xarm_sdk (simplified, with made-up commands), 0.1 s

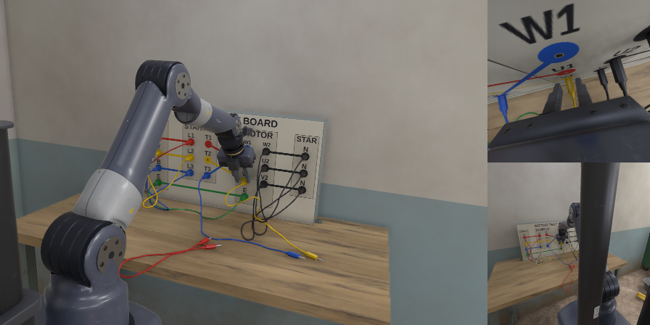R 720 -72 130, 51 -9 -85, 0 -99 10, 28. Base. Camera -459 -458 503, 92 30 -25, 32 -94 5
arm.set_servo_cartesian([720.2, -71.6, 129.7, 173.0, -30.7, 3.4])
arm.set_gripper_position(218)
base.move(0.0, 0.0, 0.0)

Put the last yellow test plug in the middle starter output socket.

arm.set_servo_cartesian([708.5, -71.5, 150.6, 173.0, -30.7, 3.1])
